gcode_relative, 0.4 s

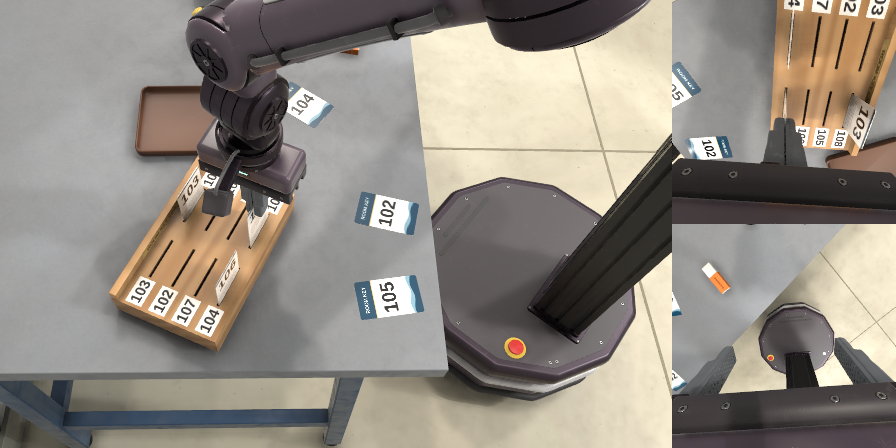R 372 55 210, 0 0 -100, 0 -100 0, 110. L 306 555 109, 1 -3 -100, 96 28 0, 0. Camera 4 845 798, 27 -42 -87, -78 -63 6

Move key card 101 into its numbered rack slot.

T2 G91 G1 X-0.1 Y-0.1 Z-10.1 A0.0 B0.0 C0.0 S0.5
